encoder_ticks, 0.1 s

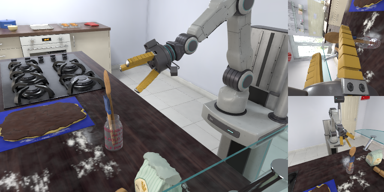R joints 3 12 117 -19 60, 620 -27 279, 94 -5 -34, -32 -49 -81, 89. Torso joints 492. Camera 928 552 533, -48 -75 -45, -85 53 3
2080,2186,3381,1827,2726,89,492

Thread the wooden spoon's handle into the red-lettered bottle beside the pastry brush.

2081,2139,3360,1956,2728,90,492
